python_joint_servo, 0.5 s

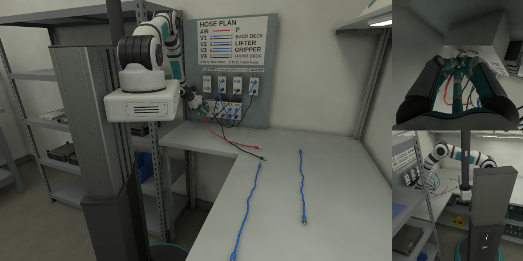R joints -82 64 86 85 -34 29, 299 663 118, 62 37 -69, 66 -72 20, 10, tips 0 -13 147, 12 -4 147, 7 11 146, -8 11 147, -14 -4 147. Torso joints 895. Base. Camera 224 -713 530, 1 93 -37, 100 -2 -2
arm.servo_j([-1.423, 1.114, 1.496, 1.488, -0.589, 0.514])
arm.gripper.move(0.010)
arm.move_thumb(0.000, -0.013, 0.147)
arm.move_index(0.012, -0.004, 0.147)
arm.move_middle(0.007, 0.011, 0.146)
arm.move_ring(-0.008, 0.011, 0.147)
arm.move_little(-0.014, -0.004, 0.147)
torso.move(0.895)
base.move(0.000, 0.000, 0.000)

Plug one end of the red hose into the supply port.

arm.servo_j([-1.396, 1.133, 1.661, 0.752, -0.766, 1.129])
arm.move_middle(0.007, 0.010, 0.146)
arm.move_ring(-0.014, 0.003, 0.145)
arm.move_little(0.001, 0.002, 0.138)
